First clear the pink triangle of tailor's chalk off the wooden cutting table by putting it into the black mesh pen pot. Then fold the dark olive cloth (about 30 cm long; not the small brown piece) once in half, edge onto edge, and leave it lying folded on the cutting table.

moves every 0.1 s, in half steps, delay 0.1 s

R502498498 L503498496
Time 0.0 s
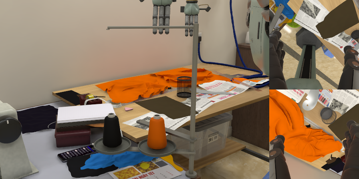C516 R574551684501600499484499401126t500425645i523574647m500574647r477574647e647464668 L526534578501600499516500599126t500576645i523426647m500426647r477426647e567458511

Ri500503499r500503499
Ri500511495r500511495
Ri500517491r500517491
Ri500519489r500519489
Ri500516489r500516489
Ri500512491r500512491
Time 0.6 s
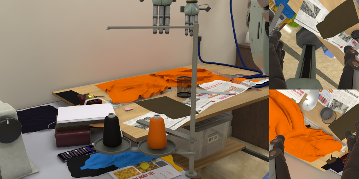C516 R574551684501600499484499401126t500425645i523589639m500574647r477589639e647464668 L526534577501600499516500599126t500576645i523426647m500426647r477426647e567458511

Ri500508493r500508493
Ri500505496r500505496
hold
R503500496497500506500t500504500m500496500 L495492489
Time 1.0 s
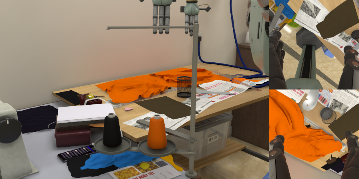C516 R574551684501600499484499401126t500424645i523601630m500574647r477601630e647464668 L526534577501600499516500599126t500576645i523426647m500426647r477426647e567458511

R502506498490498515500t500507500m500493500 L483480475
R504514501481496524500t500510500m500491500 L473468462
R504524499475492531500t500511500m500490500 L468460453
R495538493473488537500t500509500m500490500 L470464455
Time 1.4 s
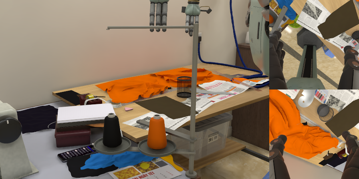C516 R574552684491599492486490401118t500431645i523603629m500566647r477603629e655471672 L522530573501600500516500599126t500576645i523426647m500426647r477426647e568457510

R482554483472484542500t500508499m500489499 L477470464
R462562468476480541500t500506499m500489499 L487482478
R444562452483480536500t500506500m500489500
R432558440492480527500t500507500m500490498
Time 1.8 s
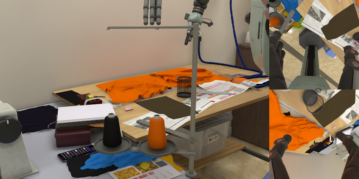C516 R569563681465589470504469405094t500441645i523603629m500553646r477603629e669492681 L517524566501600500516500599126t500576645i523426647m500426647r477426647e571455508

R426550435499482518500t500508500m500489494
R425544433505484511500t500509499m500489489 L501500496
R423538431507486507500t500509498m500490486
R426532435510488503500t500509495m500496493
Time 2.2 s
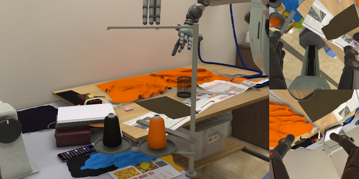C516 R552575667457582462522469408072t500449645i523603629m500538640r477603629e660505689 L517524566501600500515500599126t500576645i523426647m500426647r477426647e571455508

R434528440510488499500t500509492m500497495
R437526443510490497500t500509490e373646512
R430528436513488494500t500505493e356622490
R423528429517486492500t500503494e346574474
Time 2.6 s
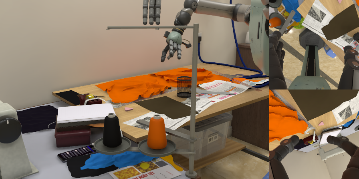C516 R537582655460584464530475408054t500461638i523603629m500532631r477603629e637531695 L517524566501600500516500599126t500576645i523426647m500426647r477426647e571455509

R422530424519484491500t500502496e355522468
R425530429518486490500t500503496e366488461
R427530433518486488500t500501502i500499501m500497499r500499501e371472452
R427536433520486485500t500499502i500500501m500500499r500500501e371462438
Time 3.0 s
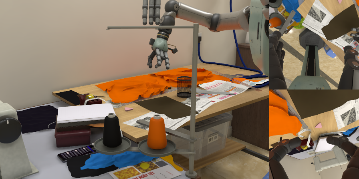C516 R519590640470591471539484409049t500465630i523603629m500532631r477603629e606539689 L517524566501600500515500599126t500576645i523426647m500426647r477426647e571455508

R425544431523484483500t500500499e366456419
R427550431523482481500t500501497m500501500e371462399
R431558434523482479500m500501501e376468378
R436566439523480477500i500501499r500501499e381466356
